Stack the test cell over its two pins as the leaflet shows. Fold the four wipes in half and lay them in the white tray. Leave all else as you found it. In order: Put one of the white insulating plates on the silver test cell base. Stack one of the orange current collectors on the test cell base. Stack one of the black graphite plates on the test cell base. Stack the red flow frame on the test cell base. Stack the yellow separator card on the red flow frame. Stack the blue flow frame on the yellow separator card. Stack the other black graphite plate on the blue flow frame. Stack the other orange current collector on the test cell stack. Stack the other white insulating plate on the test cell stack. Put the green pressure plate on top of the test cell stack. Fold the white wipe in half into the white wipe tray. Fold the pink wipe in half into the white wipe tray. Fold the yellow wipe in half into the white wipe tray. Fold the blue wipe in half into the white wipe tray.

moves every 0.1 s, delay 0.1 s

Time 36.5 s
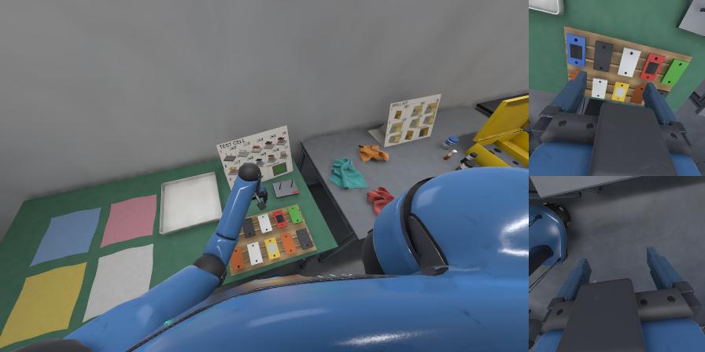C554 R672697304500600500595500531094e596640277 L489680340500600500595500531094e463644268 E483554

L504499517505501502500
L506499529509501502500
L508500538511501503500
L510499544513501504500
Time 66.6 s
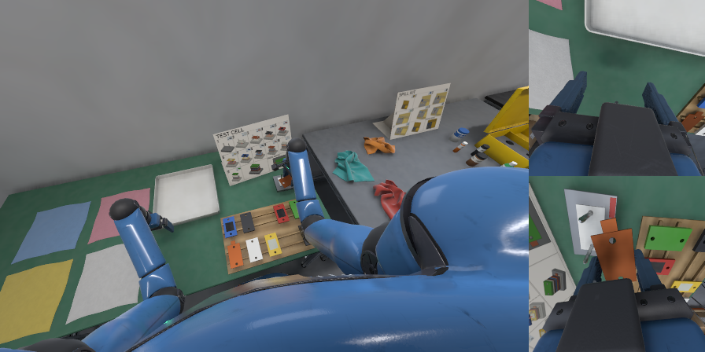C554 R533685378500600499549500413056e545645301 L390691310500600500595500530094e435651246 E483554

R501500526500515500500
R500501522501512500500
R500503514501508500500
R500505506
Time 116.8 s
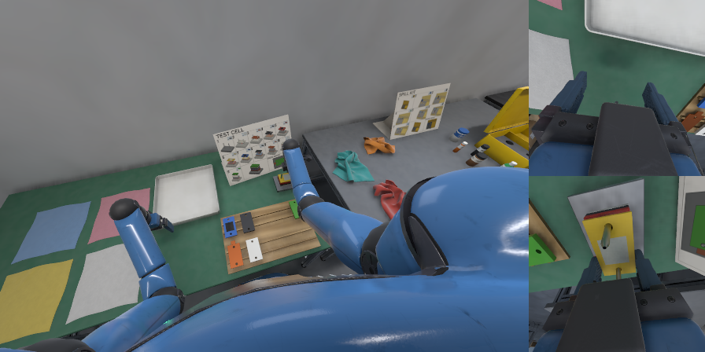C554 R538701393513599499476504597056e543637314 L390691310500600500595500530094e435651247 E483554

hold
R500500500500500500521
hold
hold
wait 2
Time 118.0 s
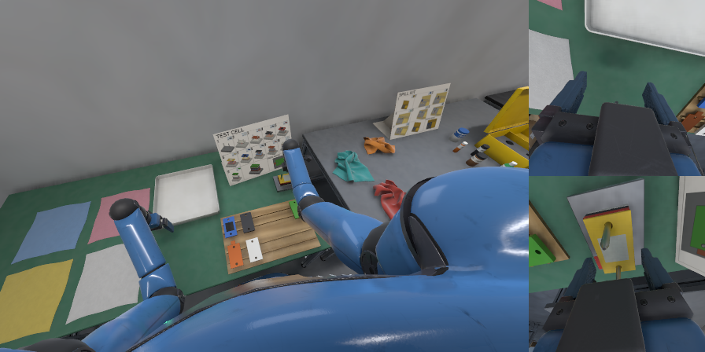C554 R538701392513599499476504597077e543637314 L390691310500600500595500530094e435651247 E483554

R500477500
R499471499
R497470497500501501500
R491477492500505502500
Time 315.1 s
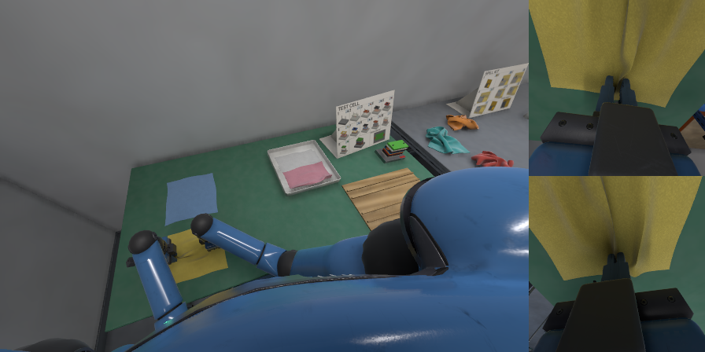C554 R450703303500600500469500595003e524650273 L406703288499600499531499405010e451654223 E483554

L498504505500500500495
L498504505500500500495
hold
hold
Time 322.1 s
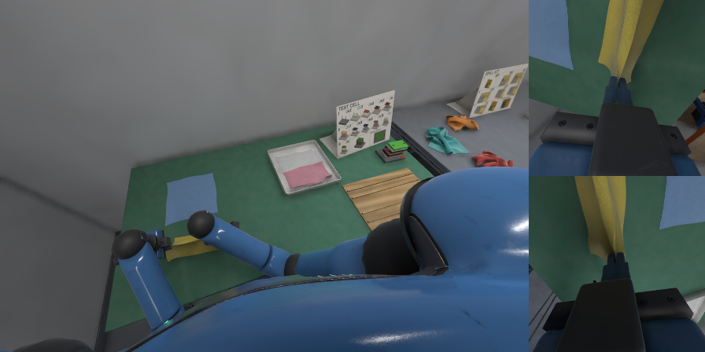C554 R454678308493597522470477592003e528651270 L410679294493597521531522407003e454654220 E483554

R521484518508500502500 L521483517508500502500
R521484519507500502500 L522484518507500502500
R522486520506500502500 L522485520507500502500
R524487522506500502500 L524487522506500502500
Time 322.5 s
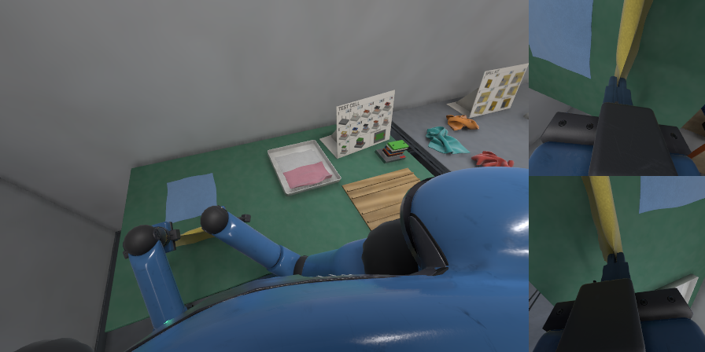C554 R463671316489594532471466589003e534652269 L419672301489594532530534411003e453654218 E483554

R527490523504500501500 L526489524504500501500
R528492525503500500500 L528491526503500500500
R529493527503500500500 L529492527503501500500
R529493527503500501500 L530493527503501500500
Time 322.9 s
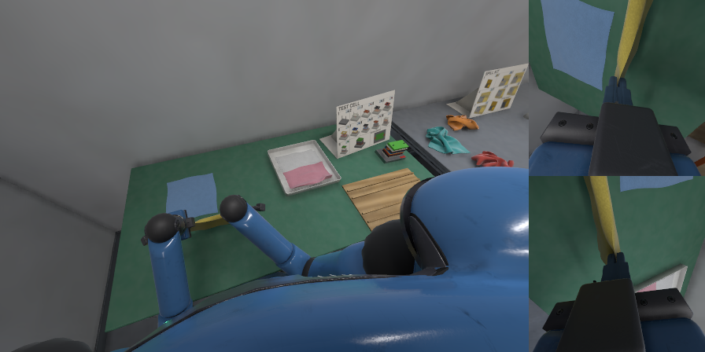C554 R475667327487592538471460587003e540653268 L430667312487592537529539413003e449654222 E483554

R528493528503500501500 L529493528503500501500
R527493529503501500500 L528493529
R525493530502501500500 L526493530502500500500
R524493530502500500500 L525493531503500500500
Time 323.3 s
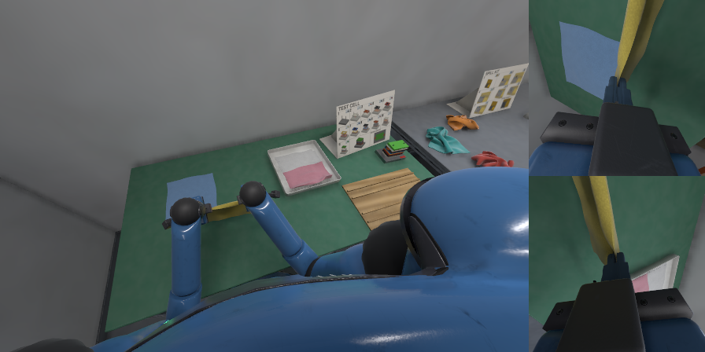C554 R487664340486590541472457586003e543654268 L443664325486590540528543414003e448654233 E483554

R524493530503500500500 L524493531
R523493528503500501500 L523493529502501500500
R518495523 L519494523
R513496516 L514496516502500500500
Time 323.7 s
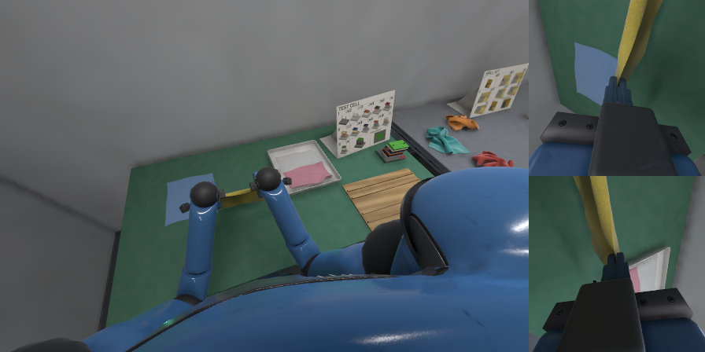C554 R497661352485589544472454584003e543653271 L453661338485589543528546415003e451653245 E483554

R507497508 L507497509
R503499503501501499500 L502499503
L501499501
R500500500501500500500
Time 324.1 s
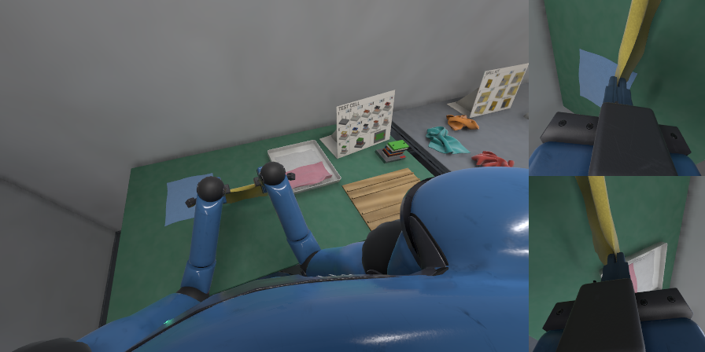C554 R500660356486589544472453584003e543653274 L456660342485588544528547416003e452652250 E483554

L500499500
hold
hold
hold
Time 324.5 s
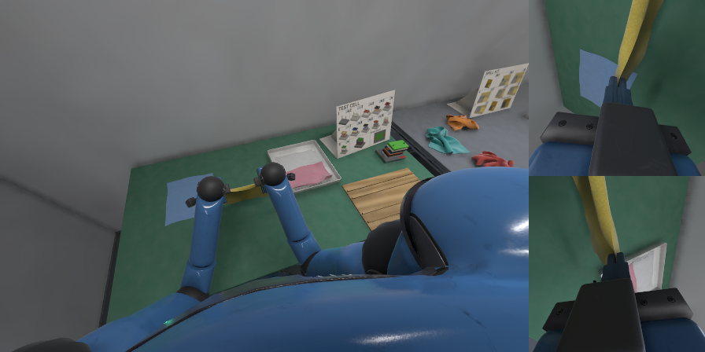C554 R500660356486588545472453584003e543653273 L456660342485588544528547416003e452652250 E483554

hold
hold
hold
hold
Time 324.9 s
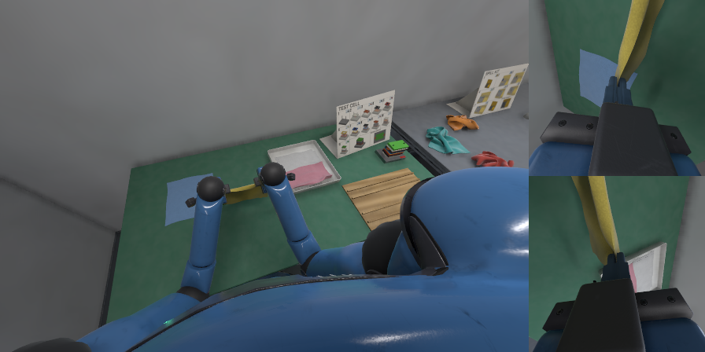C554 R500660356486588545472453584003e543653273 L456660342485588544528547416003e452652250 E483554

hold
hold
B500499500
B500494500
B500486500
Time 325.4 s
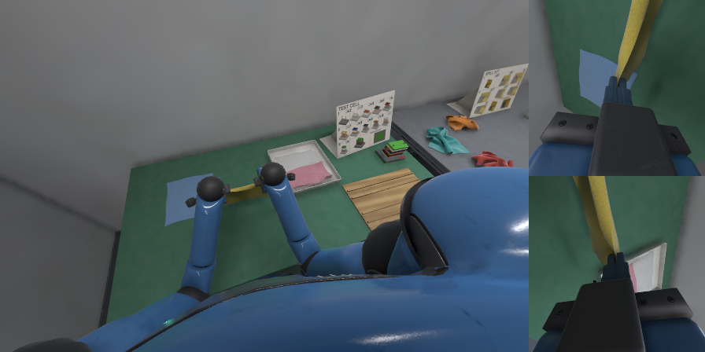C554 R500660356486588545472453584003e543653273 L456660342486588544528547416003e452652250 E483554

B500477501
B500468501
L504500501500500501500 B500460501
B501454501
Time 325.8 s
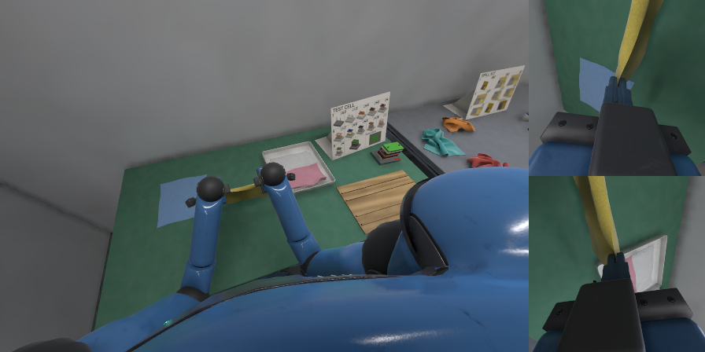C554 R500660356486588545472453584003e542653273 L456660342486588545528547416003e451652249 E483554

B501449501
B500446501
B500443502
B501442502
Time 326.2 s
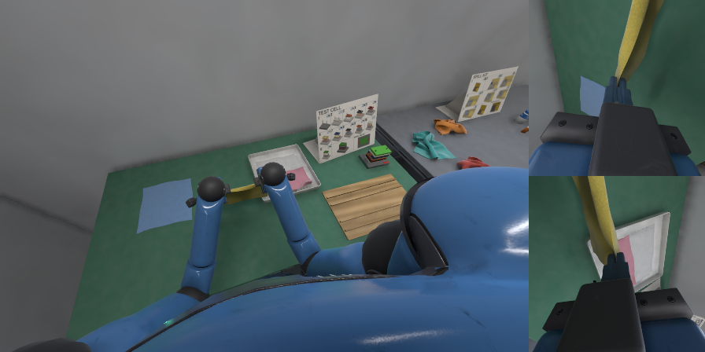C554 R500660356486588545472453584003e540653272 L456660342485588544528547416003e450652249 E483554

B501442501
B500445501
B500448502
R498499499 B500452501
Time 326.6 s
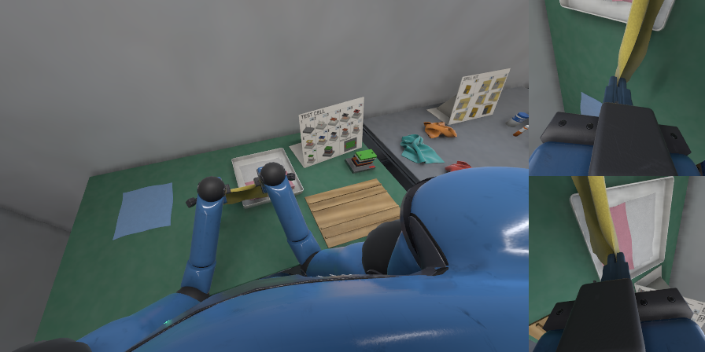C554 R499660356485588545472453584003e540653272 L455660342485588544528547416003e449652249 E483554

B500457501
B500465501
B501473501
B501481500
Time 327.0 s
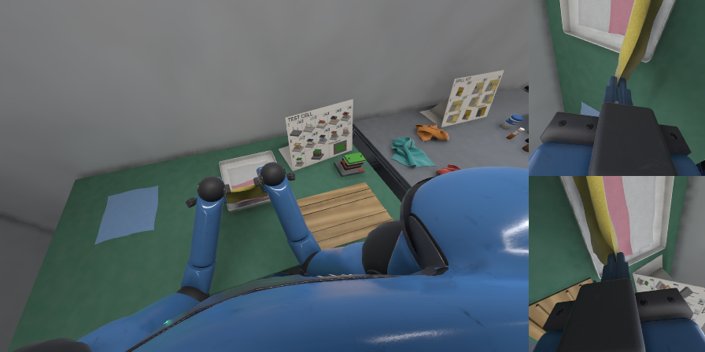C554 R499660356485588545473453584003e540653273 L455660342485588544528547416003e450652249 E483554

L497500499 B500490500
hold
hold
hold
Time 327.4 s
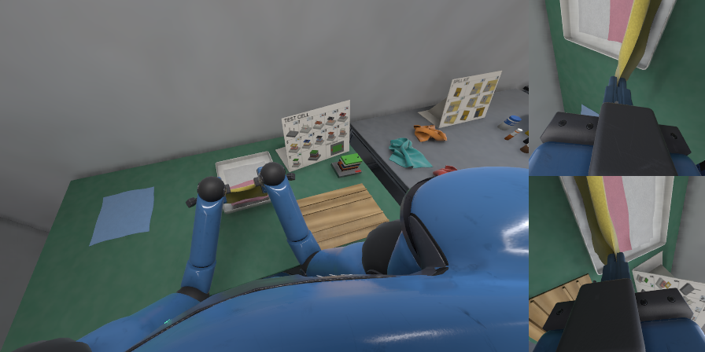C554 R499660356485588545472453584003e543653273 L456660342485588544528547416003e452652250 E483554

hold
hold
hold
hold
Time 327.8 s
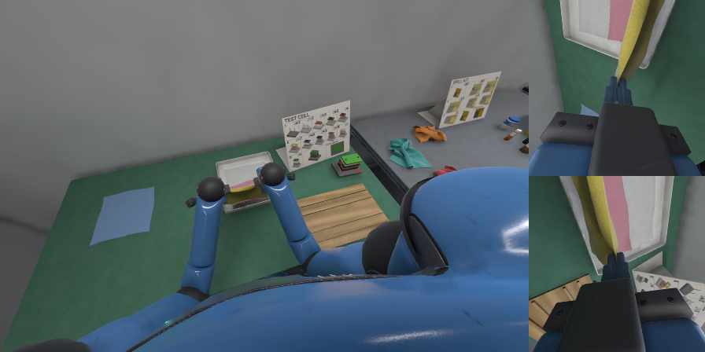C554 R499660356486588545472453584003e543653273 L456660342485588544528547416003e452652250 E483554

R499499500 L499500500
R500499503 L500500503
R501500511501500500500 L501499511501500500500
R503500520 L503499520
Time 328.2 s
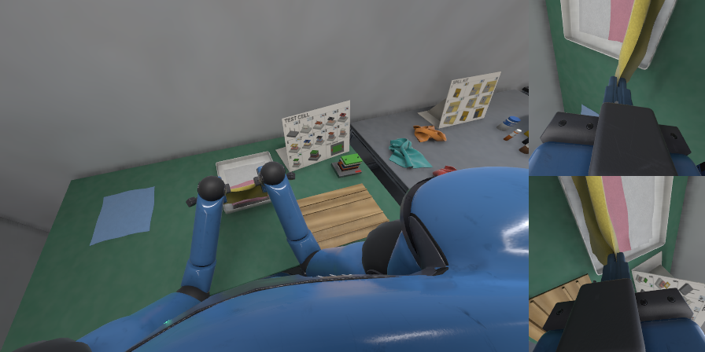C554 R500660357486588545472453584003e543653274 L456660343485588545528547416003e453651251 E483554

R505499531502500501500 L504500531502500501500
R505499539503500501500 L504499540503501501500
R505500543503501501500 L505499544503501501500
R505499544503501501500 L505499545503501501500
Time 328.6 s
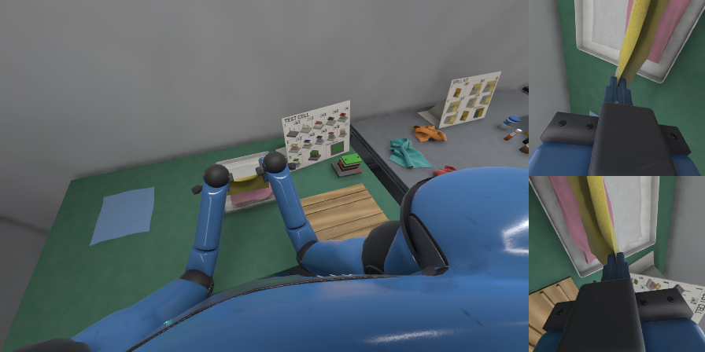C554 R501660372485587548473450582003e540652281 L457660358484587547527550418003e454649259 E483554

R505498544503500501500 L505499543503501501500
R504499542503500501500 L504498542503500500500
R501500538503501501500 L501499539503500500500
R498501533 L498501535503500501500
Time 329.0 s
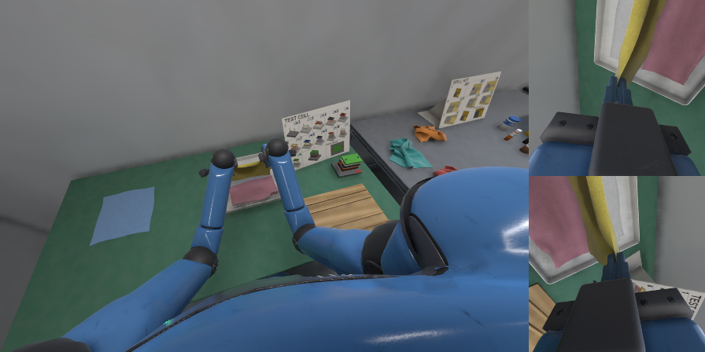C554 R503660391484585551474447581003e538648293 L459660377484585551526553419003e456642273 E483554

R495501529502500501500 L495502530
R493501527 L493502527
R492502525502500500500 L492502525502501500500
R492502525 L492502525
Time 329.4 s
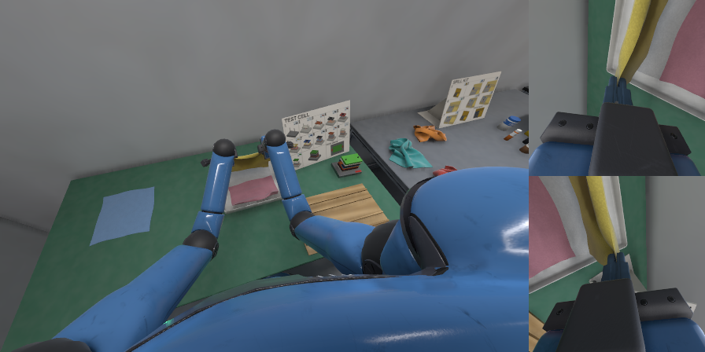C554 R500661404483583553475445580003e536643302 L456661390483584552525555420003e456636283 E483554

R492503525 L492503525501500500500
R492503525501500501500 L492502525
R493503524 L493503525501500500500
R493502523501500500500 L493502523
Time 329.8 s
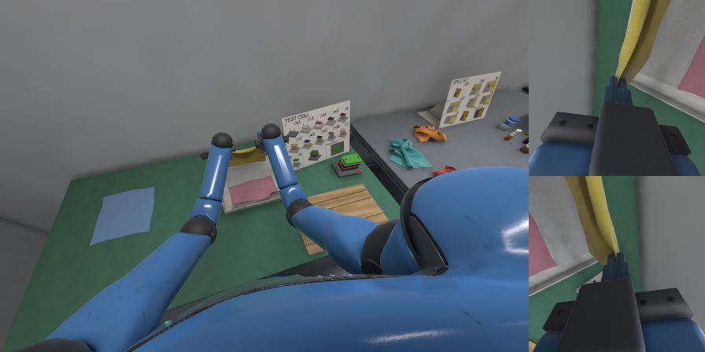C554 R497663415483583553476444579003e533638310 L453663401483583553525556421003e455629291 E483554

R494501518 L494501518501500500500
R496500513501500500500 L496501513
R498499507 L498500507501500500500
R499500502 L499499503
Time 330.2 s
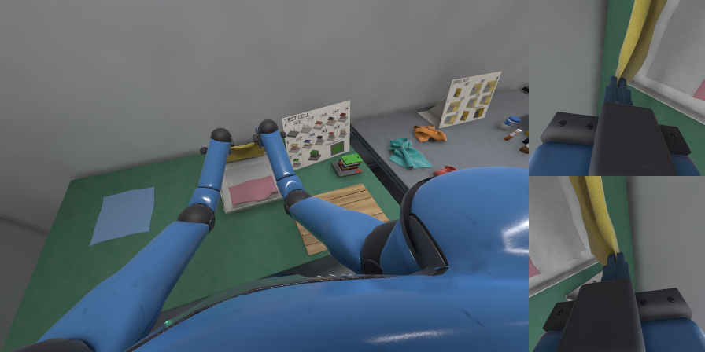C554 R494663422483582554475443578003e531633316 L450664409483582554525557421003e454622297 E483554

hold
hold
R500499500
hold
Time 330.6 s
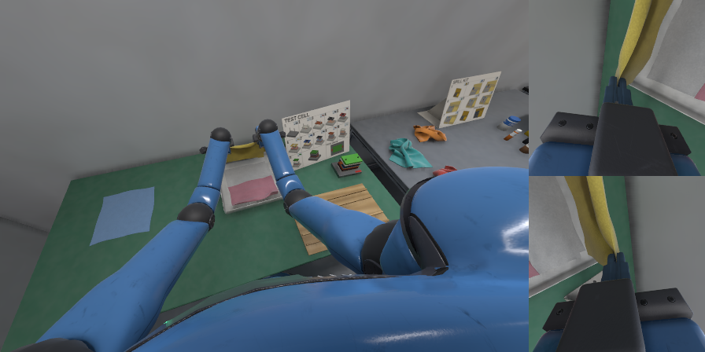C554 R494664423483582554475443578003e531632317 L450663409483582554525557422003e454621298 E483554

hold
hold
hold
hold
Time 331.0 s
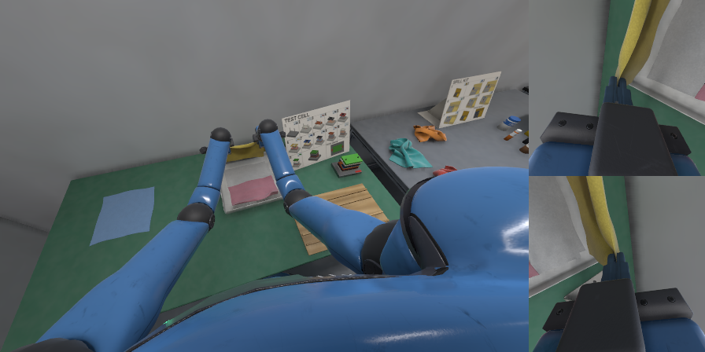C554 R494664423483582554475443578003e531632317 L450664409483582555525557422003e454621298 E483554

hold
hold
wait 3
R500501499 L500501500
R500504499 L500504499
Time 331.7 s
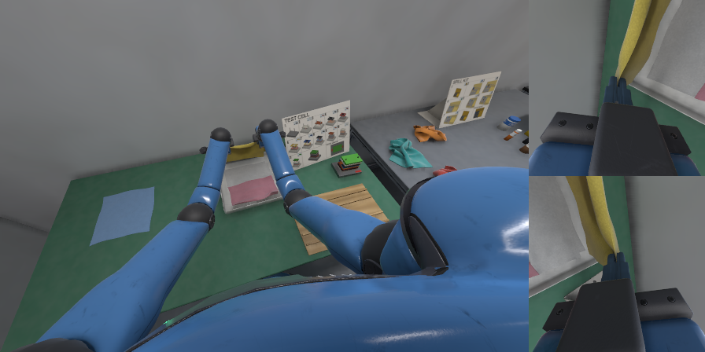C554 R494664423483582554475443578003e531632317 L450664409483582555525557422003e454621298 E483554

R500507499 L500507499
R501511499 L501512498
R501515498 L501515498
R501517496 L501516497
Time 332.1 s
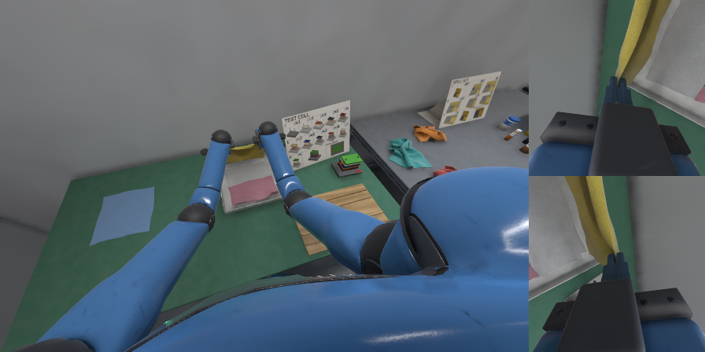C554 R494667422483582554475443578003e531633316 L450667409483582554525557422003e454622297 E483554

R501516495 L501515496
R502513494 L502514493
R503512491 L503512491
R503511489 L503510489
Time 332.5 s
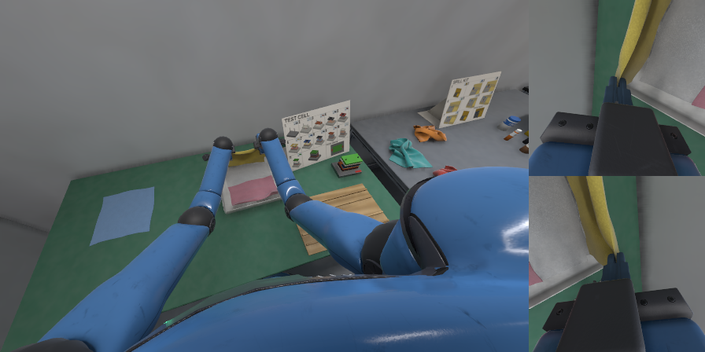C554 R495674420483582554475443578003e532635314 L451674407483582554525557422003e454624295 E483554

R503509489 L504510488
R503509488 L504509488
R503509488 L503509488
R504510488 L503509488
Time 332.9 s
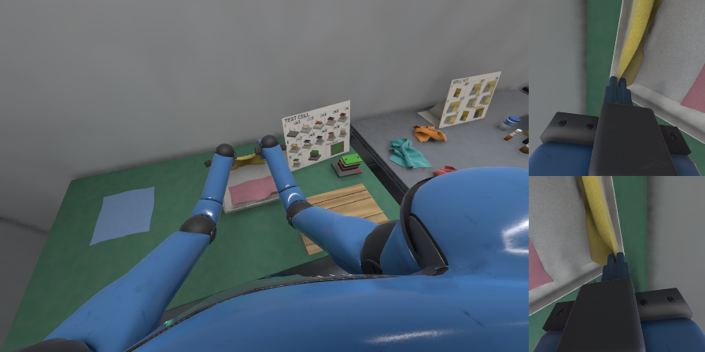C554 R496678416483582554475443578003e533639309 L452678402483582555525557422003e454629291 E483554

R504509488 L503510488
R504509488 L503510488
R503510488 L504510489
R503511490 L504511490
